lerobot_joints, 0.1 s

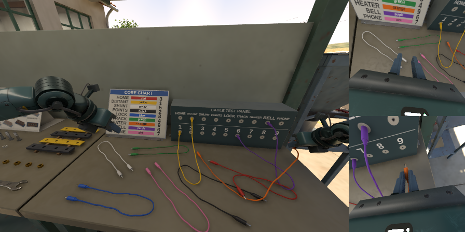R joints 112 66 -121 82 -93 42 19, 612 -463 116, 64 -1 -77, 0 -100 1, 10. L joints 131 71 -114 122 -95 67 42, 478 281 227, 60 -11 -79, -18 -98 1, 26. Torso joints 387. Base. Camera 121 11 467, 90 11 -43, 12 -99 0
{"right_j1.pos": 111.5, "right_j2.pos": 66.3, "right_j3.pos": -121.2, "right_j4.pos": 82.0, "right_j5.pos": -92.7, "right_j6.pos": 41.5, "right_j7.pos": 19.0, "right_grip.pos": 9, "left_j1.pos": 131.3, "left_j2.pos": 71.0, "left_j3.pos": -114.3, "left_j4.pos": 121.7, "left_j5.pos": -95.3, "left_j6.pos": 67.1, "left_j7.pos": 42.5, "left_grip.pos": 24, "t1.pos": 386.7, "forward.pos": 0.0, "left.pos": 0.0, "turn_left.pos": 0.0}

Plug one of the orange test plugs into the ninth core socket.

{"right_j1.pos": 108.9, "right_j2.pos": 62.3, "right_j3.pos": -120.1, "right_j4.pos": 76.4, "right_j5.pos": -89.9, "right_j6.pos": 40.4, "right_j7.pos": 16.9, "right_grip.pos": 0, "left_j1.pos": 131.3, "left_j2.pos": 71.0, "left_j3.pos": -114.3, "left_j4.pos": 121.7, "left_j5.pos": -95.3, "left_j6.pos": 67.1, "left_j7.pos": 42.5, "left_grip.pos": 24, "t1.pos": 386.7, "forward.pos": 0.0, "left.pos": -0.2, "turn_left.pos": 0.0}
